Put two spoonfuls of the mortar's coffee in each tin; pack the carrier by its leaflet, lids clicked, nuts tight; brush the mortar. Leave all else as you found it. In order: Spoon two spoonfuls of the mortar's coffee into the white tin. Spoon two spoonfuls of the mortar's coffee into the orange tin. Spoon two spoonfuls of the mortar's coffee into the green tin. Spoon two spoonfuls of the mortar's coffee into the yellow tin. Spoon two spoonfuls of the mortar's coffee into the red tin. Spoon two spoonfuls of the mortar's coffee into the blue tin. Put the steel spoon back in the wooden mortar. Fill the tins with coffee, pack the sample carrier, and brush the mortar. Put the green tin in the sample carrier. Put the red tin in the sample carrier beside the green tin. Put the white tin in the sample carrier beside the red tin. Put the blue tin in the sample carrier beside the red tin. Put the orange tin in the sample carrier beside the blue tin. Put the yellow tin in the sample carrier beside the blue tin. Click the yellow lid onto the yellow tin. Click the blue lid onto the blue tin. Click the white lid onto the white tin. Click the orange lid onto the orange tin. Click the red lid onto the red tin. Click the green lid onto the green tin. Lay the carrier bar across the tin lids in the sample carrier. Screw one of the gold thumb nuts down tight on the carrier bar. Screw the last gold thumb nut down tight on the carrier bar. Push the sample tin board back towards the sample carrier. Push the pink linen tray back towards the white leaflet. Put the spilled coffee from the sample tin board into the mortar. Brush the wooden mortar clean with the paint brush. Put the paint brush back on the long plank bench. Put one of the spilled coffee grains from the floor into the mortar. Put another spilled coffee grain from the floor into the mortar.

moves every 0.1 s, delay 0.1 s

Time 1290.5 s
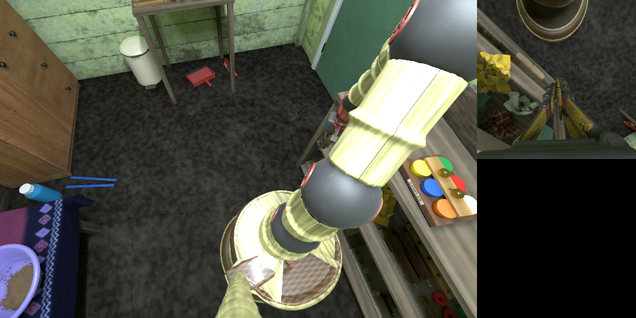C564 R599687354500600502413499550003e563537298 E475564

R533444482499509500500
R533443485499509500500
R535444489499509500500
R539445494499508500500
R543448498499508500500
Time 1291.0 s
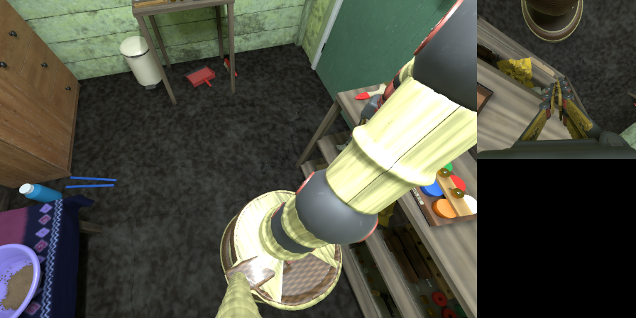C564 R618658347499600502423498564003e558530283 E475564

R547451500499508499500
R550455502499508499500
R553458504499508500500
R556463505499507500500
R558468505499507499500
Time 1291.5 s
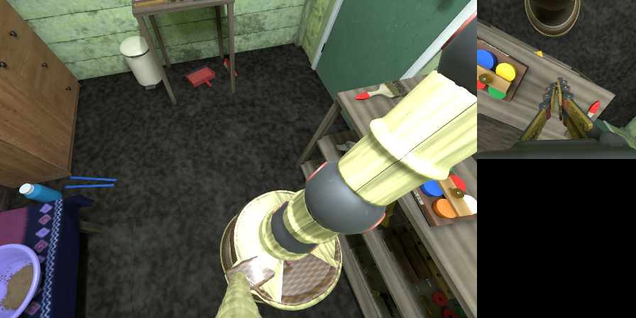C564 R645635348499600501433499574003e568532287 E475564

R560473505500507499500
R562477505500507499500
R564483505501506498500
R565489504503506496500
R565493503504506493500
